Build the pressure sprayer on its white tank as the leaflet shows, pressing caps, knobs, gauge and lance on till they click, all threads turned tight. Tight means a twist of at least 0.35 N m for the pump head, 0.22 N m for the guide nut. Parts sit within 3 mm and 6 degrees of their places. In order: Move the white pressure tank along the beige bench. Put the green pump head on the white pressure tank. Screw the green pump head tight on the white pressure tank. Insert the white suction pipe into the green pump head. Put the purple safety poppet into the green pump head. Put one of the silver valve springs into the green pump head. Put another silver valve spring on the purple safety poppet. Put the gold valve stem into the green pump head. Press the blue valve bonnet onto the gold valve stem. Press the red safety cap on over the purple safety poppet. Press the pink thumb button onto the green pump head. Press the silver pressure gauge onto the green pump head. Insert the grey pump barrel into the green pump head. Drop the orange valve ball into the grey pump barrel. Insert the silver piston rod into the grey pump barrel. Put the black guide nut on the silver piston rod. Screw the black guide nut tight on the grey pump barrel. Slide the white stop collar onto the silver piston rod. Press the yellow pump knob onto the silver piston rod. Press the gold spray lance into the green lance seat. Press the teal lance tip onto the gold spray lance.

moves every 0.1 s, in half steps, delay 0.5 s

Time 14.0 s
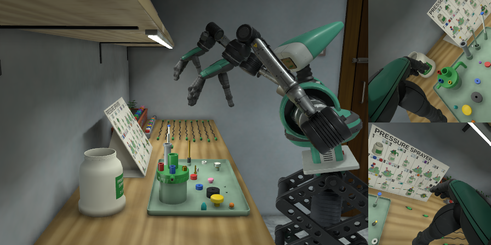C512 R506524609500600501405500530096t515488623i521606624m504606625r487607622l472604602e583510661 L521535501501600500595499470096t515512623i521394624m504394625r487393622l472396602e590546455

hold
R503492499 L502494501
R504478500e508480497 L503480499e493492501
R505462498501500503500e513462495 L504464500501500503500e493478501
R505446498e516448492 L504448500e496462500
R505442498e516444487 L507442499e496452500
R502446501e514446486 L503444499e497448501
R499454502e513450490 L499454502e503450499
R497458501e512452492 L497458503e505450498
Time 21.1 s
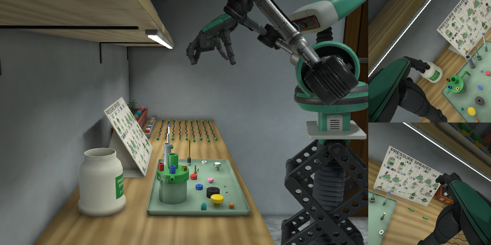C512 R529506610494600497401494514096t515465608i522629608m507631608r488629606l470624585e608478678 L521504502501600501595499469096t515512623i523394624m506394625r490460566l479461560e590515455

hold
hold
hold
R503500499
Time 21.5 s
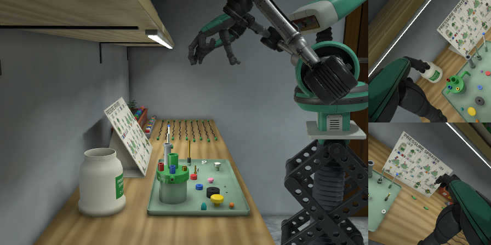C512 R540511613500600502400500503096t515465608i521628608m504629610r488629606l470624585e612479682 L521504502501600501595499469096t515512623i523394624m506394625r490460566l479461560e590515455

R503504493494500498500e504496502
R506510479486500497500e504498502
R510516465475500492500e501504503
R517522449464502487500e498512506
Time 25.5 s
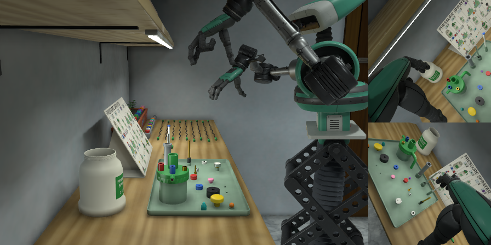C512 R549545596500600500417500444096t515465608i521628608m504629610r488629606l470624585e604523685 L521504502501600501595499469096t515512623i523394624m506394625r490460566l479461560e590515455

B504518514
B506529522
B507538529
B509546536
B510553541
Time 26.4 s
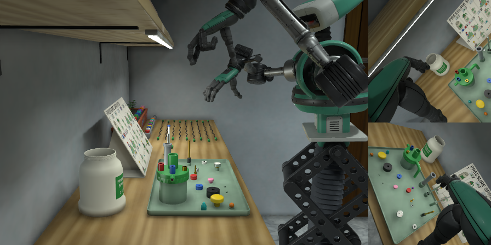C512 R540545575500600500422500438096t515465608i521628608m504629610r488629606l470624585e587523667 L520504479501600500597499477096t515512623i523394624m506394625r490460566l479461560e593515438

B511567553
B511565551
B510561549
B510557545
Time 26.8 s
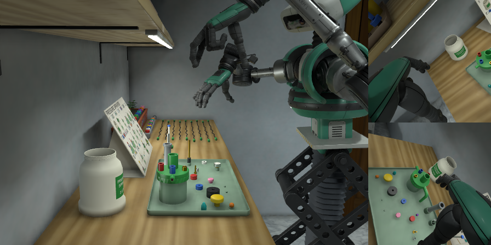C512 R529545538500600500431500428096t515465608i521628608m504629610r488629606l470624585e564523636 L523504440501600501600499491096t515512623i523394624m506394625r490460566l479461560e601515410

B509551540
B508543534
B507534527
B506525520
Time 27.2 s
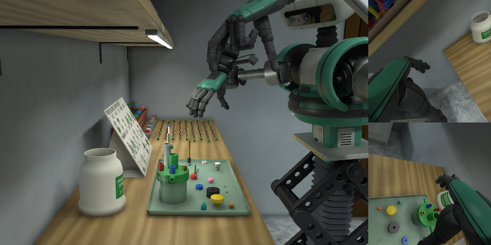C512 R524545498500600500442500418096t515465608i521628608m504629610r488629606l470624585e544523600 L531505400501600501600499505096t515512623i523394624m506394625r490460566l479461560e613515381

B504515512
hold
hold
hold
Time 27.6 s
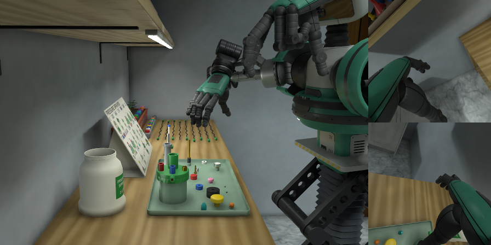C512 R524545472500600501450501413096t515465608i521628608m504629610r488629606l470624585e535523579 L540505375500600501599499514096t515512623i523394624m506394625r490460566l479461560e622515366

hold
hold
hold
hold
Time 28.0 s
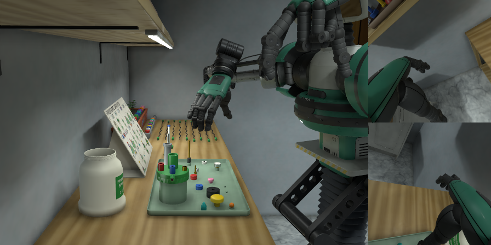C512 R524545464500600501453500412096t515465608i521628608m504629610r488629606l470624585e531523568 L543505367500600501599499517096t515512623i523394624m506394625r490460566l479461560e627515359

hold
hold
hold
hold
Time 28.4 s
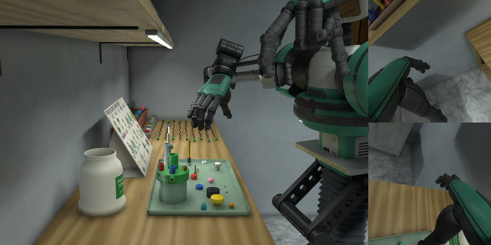C512 R524545465500600500453500412096t515465608i521628608m504629610r488629606l470624585e531523568 L543504368500600501599499517096t515512623i523394624m506394625r490460566l479461560e626515360

L500500500
L493504506500504500500
L485510515503508499500
L476520527505512498500
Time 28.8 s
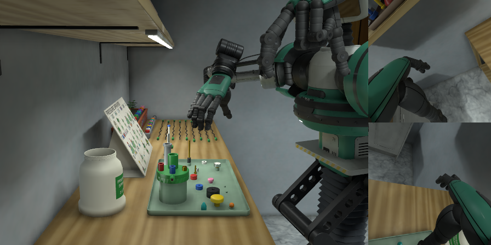C512 R524545465500600500452500412096t515465608i521628608m504629610r488629606l470624585e531523568 L543504368500600501599499517096t515512623i523394624m506394625r490460566l479461560e626515359

L469526535507518499500
L464536546510522497500
L461542553513524499500
L458550561518524499500
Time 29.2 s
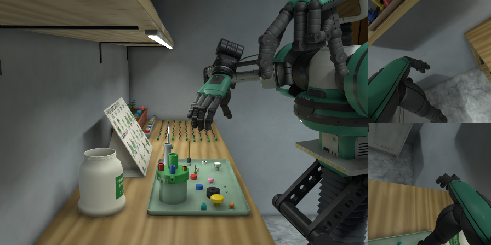C512 R524545465500600500453500412096t515465608i521628608m504629610r488629606l470624585e531523568 L542505369501600501599499515096t515512623i523394624m506394625r490460566l479461560e626514359

L458556565520524498500
L462562567525522497500
L468566567528520496500
L473570565531516498500
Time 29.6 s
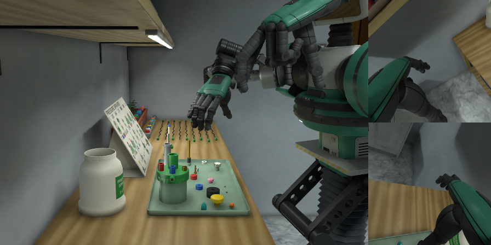C512 R524545465500600500452500412096t515465608i521628608m504629610r488629606l470624585e531523568 L535512378503600507600497501096t515512623i523394624m506394625r490460566l479461560e625512359

L476572559533510498500e496502500
L481572553536504497500e497510501
L484570543534498497500e501516498
L487570531534490497500e506534500
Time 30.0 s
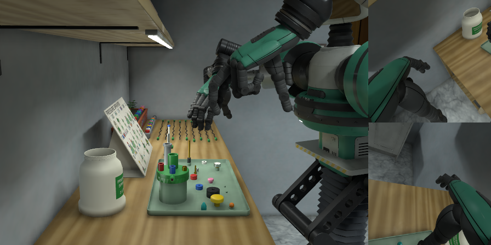C512 R524545465500600500453500412096t515465608i521628608m504629610r488629606l470624585e531523568 L527525392508597522599495484096t515512623i523394624m506394625r490460566l479461560e623509359

Re499502497 L489568517532484496500e514460503
L493566506530478495500e517442505
L495568487528470496500
L499588470531460493500
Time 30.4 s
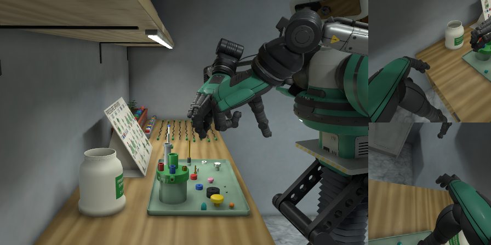C512 R524545465500600500453500412096t515465608i521628608m504629610r488629606l470624585e531523568 L523539403511590543598497480096t515512623i523394624m506394625r490460566l479461560e623510359

L502586458528456494500
L506572459519462495500
L508552471511472494500e512494503
L507540477507478494500
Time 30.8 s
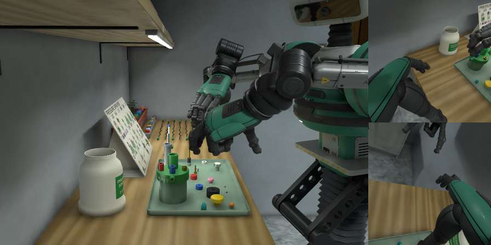C512 R524545465500600500453500412096t515465608i521628608m504629610r488629606l470624585e531523568 L521549408510581557599498486096t515512623i523394624m506394625r490460566l479461560e623506359

L505530483504484495500
L505522487503490497500
L503512493501494498500
hold
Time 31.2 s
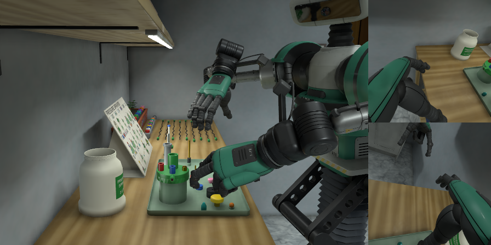C512 R524545464500600500453500412096t515465608i521628608m504629610r488629606l470624585e531523568 L522563401495572569599495512096t515512623i523394624m506394625r490460566l479461560e627501360

hold
hold
hold
R473506508500504500500i500499501m500498501r500499501l501499502
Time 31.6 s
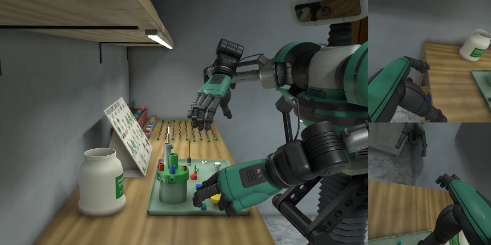C512 R524545465500600500453500412096t515465608i521628608m504629610r488629606l470624585e531523568 L522567398491570571598493520096t515512623i523394624m506394625r490460566l479461560e628501360

R443514518500508500500t500506505i500494505m500495504r500495504l502495505
R414524525500512500500t500510507i500495504m500495504r500495504
R401530526500512500500t500504504i500495504m500495504r500495504l501497503
R392532525500514500500t500501501i500495504m500495504r500496504l501498502
R391532523500514500500r500496503
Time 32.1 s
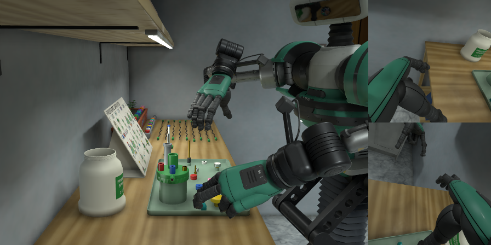C512 R524545465500600500452500412096t515465608i521628608m504629610r488629606l470624585e531523568 L522567398491571570598493520096t515512623i523394624m506394625r490460566l479461560e628501360

R390532520499514502500t500501500m500497502l500498502e497504492
R388530519499514502500t500502502l500498502e493500486
R388524519499514502500t500503502
R390518522499514502500
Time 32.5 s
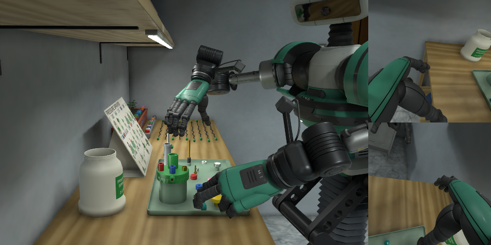C512 R503551470500600500444501417096t515472614i521621614m504622615r488622612l471618591e533526571 L522567398491571570598493520096t515512623i523394624m506394625r490460566l479461560e628501360

R388514525499514502500i500498501m500499500
R388508530499514502500t501513505i500491504m500495501
R390504537499514502500t501500500i500500501m500501500
R394498543499516502500t500497499i500503499m500502500
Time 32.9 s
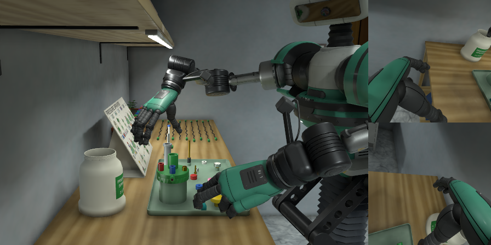C512 R480557474501600500437501423096t515474615i521619616m504619617r488620613l472616593e532526568 L522568398491571570598493520096t515512623i523394624m506394625r490460566l479461560e628501361

R398496553499516502500
R406496556499514502500
R430508545
R458516528
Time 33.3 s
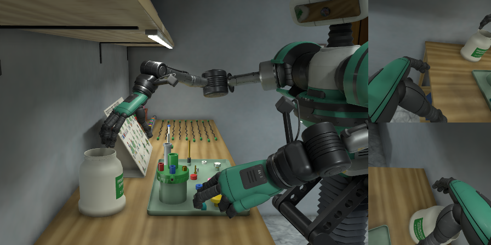C512 R458559480501600500429501429096t516481618i521614619m504616618r488620613l472616593e529526561 L522567398491571570598493520096t515512623i523394624m506394625r490460566l479461560e628501361

R482514512
hold
hold
hold
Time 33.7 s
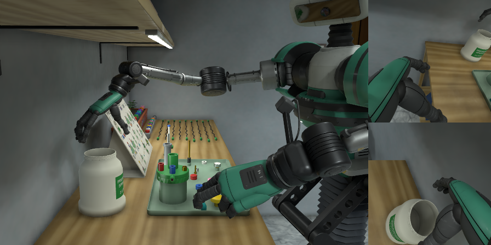C512 R439560490501600500423501436096t515475616i521618617m504619618r488620613l472616593e527523553 L522567398491571570598493520096t515512623i523394624m506394625r490460566l479461560e628501361

hold
R500514500
R498532499
R498548499e503514497
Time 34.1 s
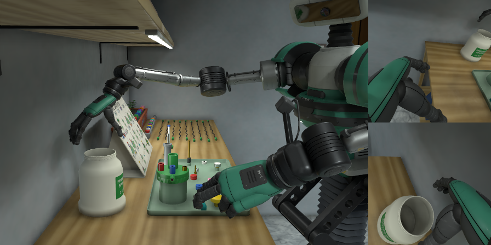C512 R437562492500600500423500436096t515475616i521618617m504619618r488620613l472616593e526523552 L522567398491571570598493520096t515512623i523394624m506394625r490460566l479461560e628501361

R498552499e503514499
R500546500e503514499
R502534501e503514499
R500514500
hold
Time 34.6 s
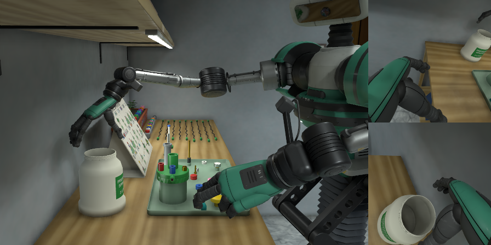C512 R437566492500600500423500436096t515475616i521618617m504619618r488620613l472616593e527525551 L522567398491571570598493520096t515512623i523394624m506394625r490460566l479461560e628501361

R500500500
hold
hold
R500500500502500501500t500505503i500493504m500494504r500495504l500496503
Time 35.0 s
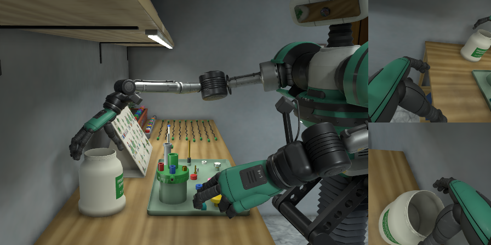C512 R436574492500600500423500436096t515475616i521618617m504619618r488620613l472616593e527528551 L522567398491571570598493520096t515512623i523394624m506394625r490460566l479461560e628501361

Rt500511507i500487508m500489507r500490507l500491507
Rt500511506i500487507m500488506r500488507l500491508
Rt500508504i500487505m500487504r500487504l501490507
Rt500509503i500488502m500488501r500487502l501490506
Ri500501500m500499501r500493501l500494504
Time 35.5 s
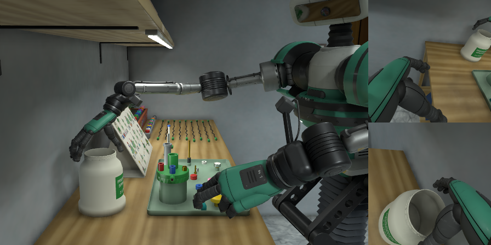C512 R436575492500600500423500436096t515476617i521617618m504618619r488619614l472615594e527528551 L522568398491571570598493520096t515512623i523394624m506394625r490460566l479461560e628501361

R502500501t501511503i500498501m500500501l500497502
Rt501519504i499492502m500498501
Rt501524503i499484503m500494500
Rt501522503
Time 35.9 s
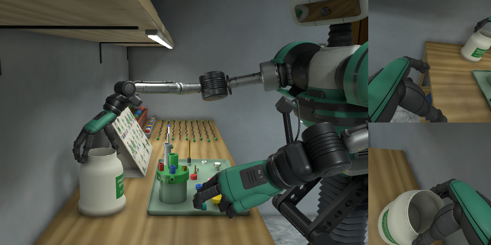C512 R436574492500600501423500436096t515486623i521601626m504601625r488602621l472602604e527528550 L522568398491571570598493520096t515512623i523394624m506394625r490460566l479461560e628501361

R503492499t501525503i499479502m500492499r500495500l500497502
R509474495l500496502
R524460484499500502500
R546452467i500483502
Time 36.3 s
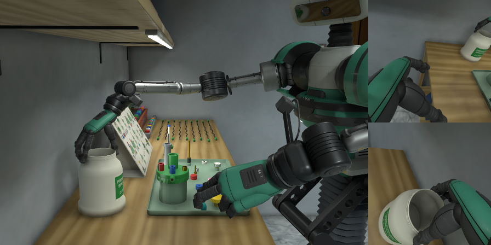C512 R437574492500600501423500436093t515493624i521603625m504599626r488599622l472599605e527528551 L522567398491571570598493520096t515512623i523394624m506394625r490460566l479461560e628501361

R565460457
R574470450
R577480449498498499500
R577486449500494500500
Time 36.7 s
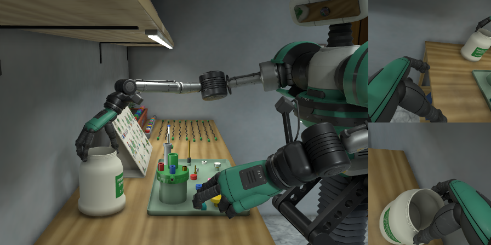C512 R438571491500600501423500436089t515494625i521599625m504597625r488595622l472595607e527527553 L522568398491571570598493520096t515512623i523394624m506394625r490460566l479461560e628501361

R577490449501490498500
R578492448501486498500
R578492448499482497500e501500503
R579494450498478499500
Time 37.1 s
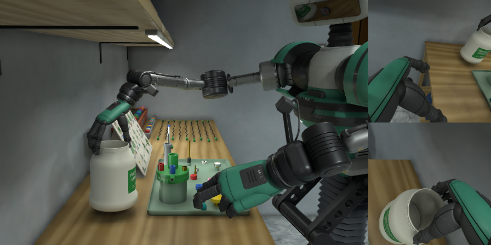C512 R452565481499600500424499435089t515494625i521599625m504597625r488595622l472595607e529527559 L522567398491571570598493520096t515512623i523394624m506394625r490460566l479461560e628501361

R578494452498478499500
R580498453500480500500t500523503m500493501
R580500453500482500500
R580506453503484499500
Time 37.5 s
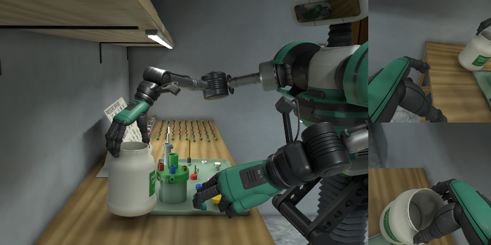C512 R468564471499600500430500429089t515494625i522599625m504597625r488595622l472595607e529528561 L522568398491571570598493520096t515512623i523394624m506394625r490460566l479461560e628501361

R579510455503486499500
R581510455501488498500
R580510457501490498500e498506480
R580510457501490498500e496504477
